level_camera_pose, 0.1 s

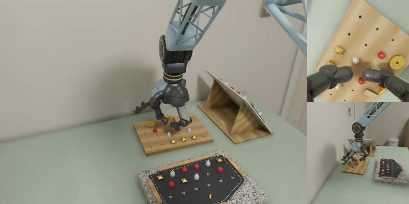R 51 579 814, -4 100 4, -74 -6 67, 13, tips 0 -20 158, 30 124 157, 0 17 160, -30 125 157. Camera 640, 0 52 86, 100 0 0
R513645453496600504426494567013t500500500i500500500m500500500r500500500

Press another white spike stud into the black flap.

R513648453496600504427494568013t500500499r500500501
